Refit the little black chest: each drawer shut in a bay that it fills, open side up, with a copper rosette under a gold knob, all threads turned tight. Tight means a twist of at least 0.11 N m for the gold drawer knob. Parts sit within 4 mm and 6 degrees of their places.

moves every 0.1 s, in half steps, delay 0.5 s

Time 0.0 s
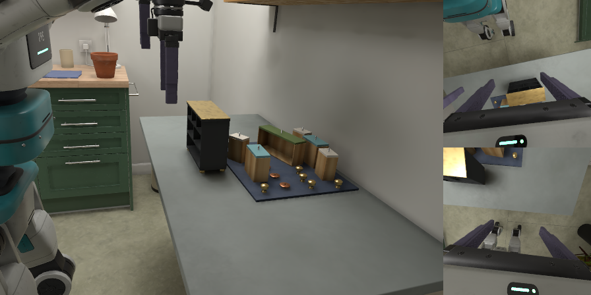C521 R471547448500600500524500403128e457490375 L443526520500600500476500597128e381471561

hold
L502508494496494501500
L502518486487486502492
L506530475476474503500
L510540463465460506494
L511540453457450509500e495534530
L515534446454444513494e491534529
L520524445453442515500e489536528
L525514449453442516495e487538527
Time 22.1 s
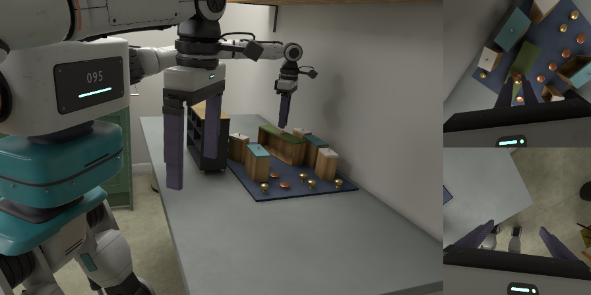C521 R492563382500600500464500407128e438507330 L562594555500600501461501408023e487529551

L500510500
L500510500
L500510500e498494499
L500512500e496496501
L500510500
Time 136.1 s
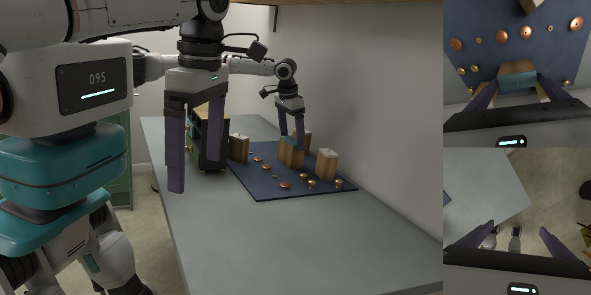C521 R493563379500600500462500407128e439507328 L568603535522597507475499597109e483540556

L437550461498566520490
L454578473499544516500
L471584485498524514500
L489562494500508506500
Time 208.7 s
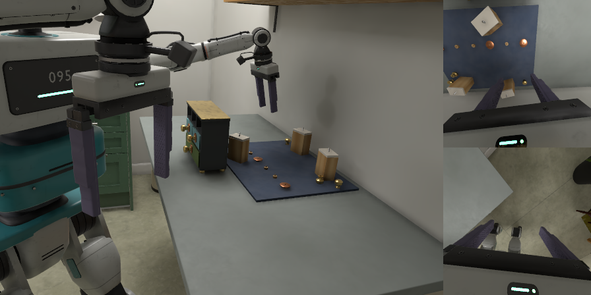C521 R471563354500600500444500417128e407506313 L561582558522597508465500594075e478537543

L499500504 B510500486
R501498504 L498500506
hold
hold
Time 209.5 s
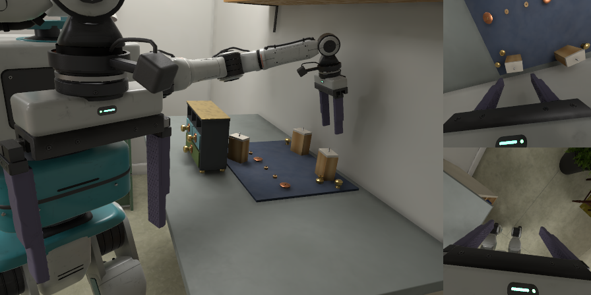C521 R471563330500600500431500428128e402506302 L595581515523597504482500598075e507537519

L503492490e508512494
L505490483500502500500
L505512485
L503540490
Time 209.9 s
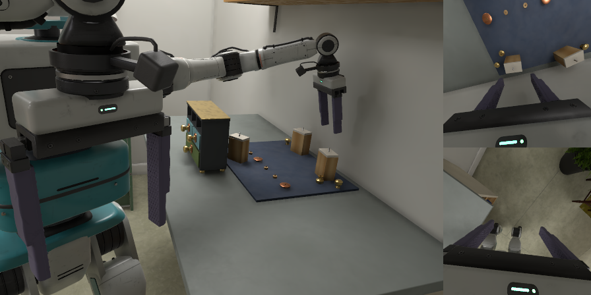C521 R471563330500600500431500428128e402506302 L594581515523597504482500598075e507537519

L501560496
L501564498
L498550499
L498530499
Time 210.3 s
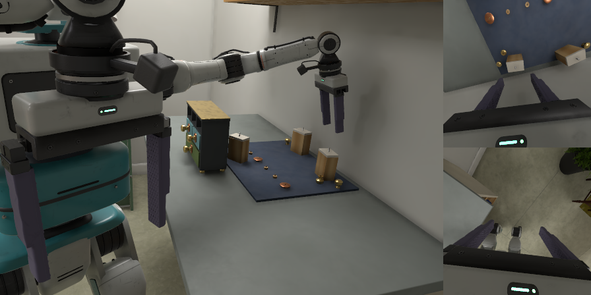C521 R471563330500600500431500428128e402507303 L595581512524597504483501598075e508538518

L500514500
L500506500
hold
hold
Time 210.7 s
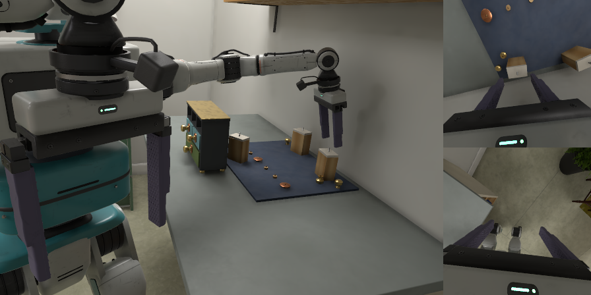C521 R471563330500600500431500428128e402507303 L596594512523597504482500598075e506539520

L500500500
hold
hold
hold
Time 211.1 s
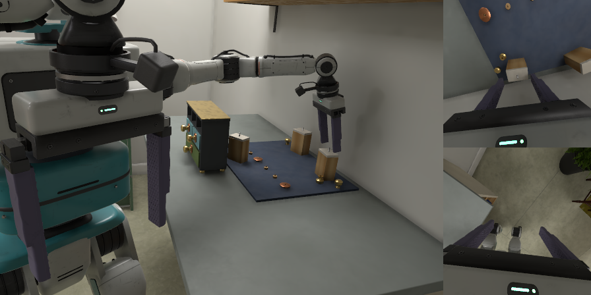C521 R471563330500600500431500428128e402507303 L595596512523597504483500598075e506539520

hold
L499500502
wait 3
L498518499502500501500
L497534501
L499536502
L499532502
L499518502
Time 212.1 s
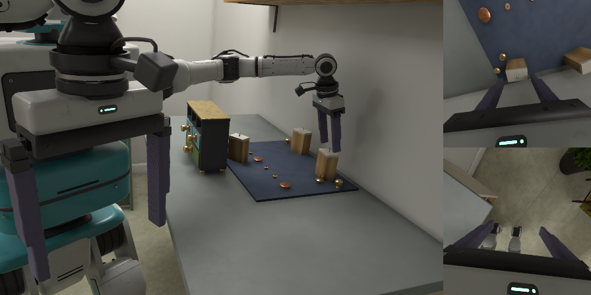C521 R471563330500600500431500428128e402507303 L595596512523597504483500598075e506539520

hold
L500500500
hold
L500500500500500500476
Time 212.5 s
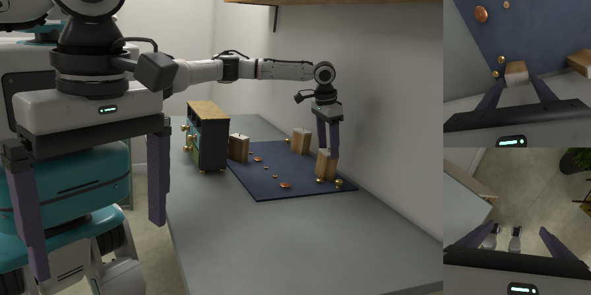C521 R471563330500600500431500428128e402507303 L595604512523597505483500598075e505539521

hold
hold
hold
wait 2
L500498500
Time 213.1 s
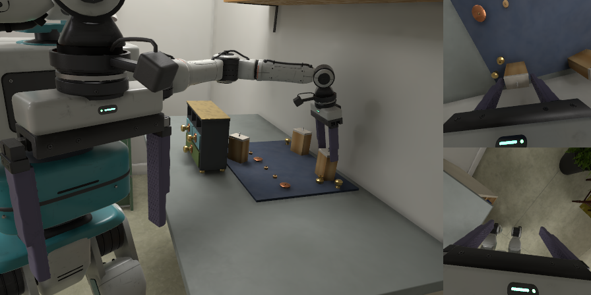C521 R471563330500600500431500428128e402507303 L595604513523597505483500598073e505539521

L500484500
L500466500
L496450501
L487444502
L462460507
L438482512e445506533
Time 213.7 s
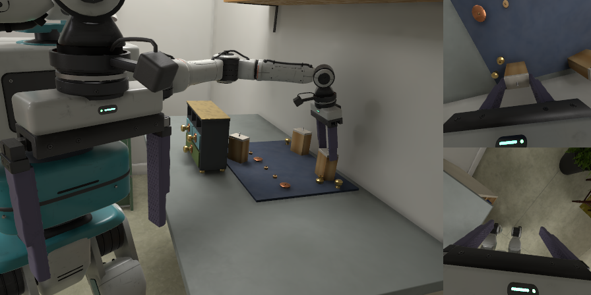C521 R471563330500600500431500428128e402507303 L595603513523597504483500598063e505538521

L427498512e433510538
Re501502498 L432512510e436510530
L454534506e457510518
L480550504
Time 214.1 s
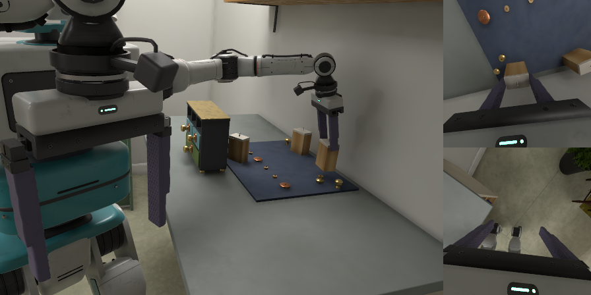C521 R471563330500600500431500428128e402507303 L591592513523597505483499598063e502538523

L494546500
L498530499
L500514500
L500506500
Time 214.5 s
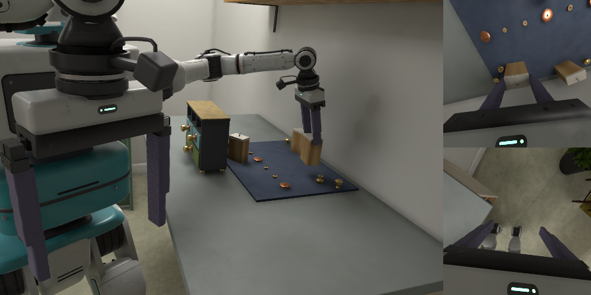C521 R471563330500600500431500428128e402507303 L578594515524597505482499598063e489540529

L500504500
hold
hold
hold
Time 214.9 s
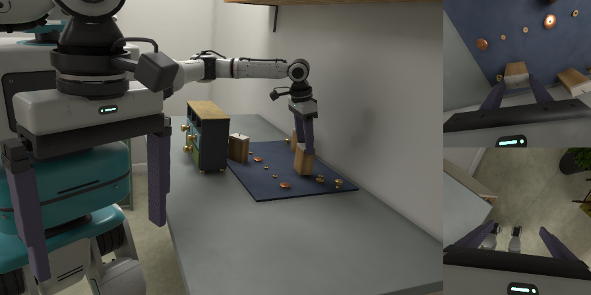C521 R471563330500600500431500428128e402508303 L576602515523597505483500598063e488541529

L500500500498498499500
L499500502
L499504502
L500506500
L500506500
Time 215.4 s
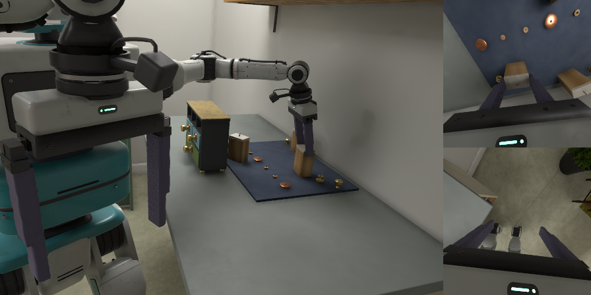C521 R471563330500600500431500428128e402508303 L576603515523597505483500598063e488541529

hold
hold
L500500500500500500513
hold
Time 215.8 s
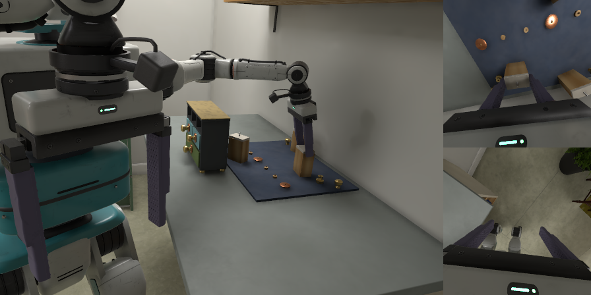C521 R471563330500600500431500428128e402508303 L576604516523597504482500598063e487541530

hold
hold
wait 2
L500498500
L500490500
